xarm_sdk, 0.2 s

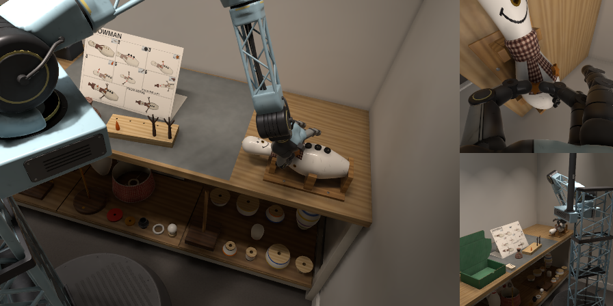R 780 -138 130, 61 5 -79, 77 19 61, 11, tips 0 -20 157, 30 95 176, 0 14 160, -30 95 176. Base. Camera 22 -619 961, 48 51 -71, 79 -61 10
arm.set_servo_cartesian([779.8, -138.3, 130.4, 142.3, 4.5, 100.7])
arm.set_gripper_position(62)
arm.move_thumb(0.0, -20.1, 157.5)
arm.move_index(30.3, 94.7, 176.1)
arm.move_middle(0.0, 14.3, 159.6)
arm.move_ring(-30.3, 95.3, 176.0)
base.move(0.0, 0.0, 0.0)

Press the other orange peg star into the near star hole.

arm.set_servo_cartesian([779.5, -139.1, 130.4, 142.3, 4.5, 100.7])
arm.set_gripper_position(45)
arm.move_index(30.3, 94.5, 176.2)
arm.move_middle(0.0, 13.8, 159.1)
arm.move_ring(-30.3, 94.3, 176.0)
